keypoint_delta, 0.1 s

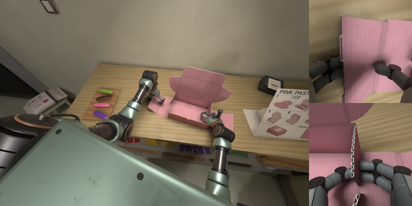R 360 679 380, 13 58 80, 97 9 -23, 0, tips 0 -10 129, 12 5 129, -12 5 130. L 6 687 477, 13 99 -5, 93 -14 -35, 48, tips 0 33 130, 12 -32 131, -12 -32 131. Base. Camera 696, 0 82 57, 100 0 0

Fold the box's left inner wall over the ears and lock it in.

R499513500499496502499496502t500513493i500492497m500490494 L519497495523488490517503492t500501501i500500500m500500500
